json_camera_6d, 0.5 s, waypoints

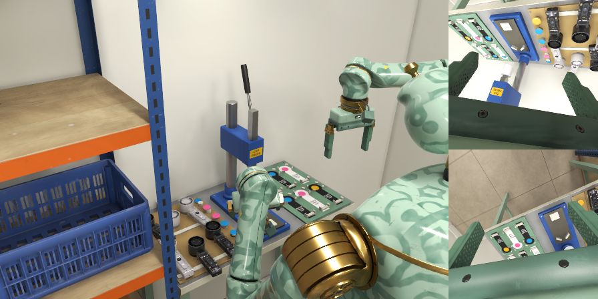R 337 0 1132, 1 89 46, -93 17 -32, 110. L 82 159 1094, 6 37 93, -99 15 0, 110. Base. Camera 930, 0 -88 -47
{"right": {"position": [0.337, 0.000, 1.132], "rotation": [0.362, 0.430, -0.827, -0.932, 0.172, -0.318], "gripper": 0.110}, "left": {"position": [0.082, 0.159, 1.094], "rotation": [0.139, 0.918, -0.370, -0.989, 0.151, 0.002], "gripper": 0.110}, "base": [0.000, 0.000, 0.000]}

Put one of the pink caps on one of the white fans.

{"right": {"position": [0.336, -0.001, 1.132], "rotation": [0.362, 0.430, -0.827, -0.932, 0.173, -0.318], "gripper": 0.110}, "left": {"position": [-0.016, 0.315, 1.042], "rotation": [0.474, 0.729, -0.494, -0.859, 0.262, -0.440], "gripper": 0.110}, "base": [0.000, 0.000, 0.000]}
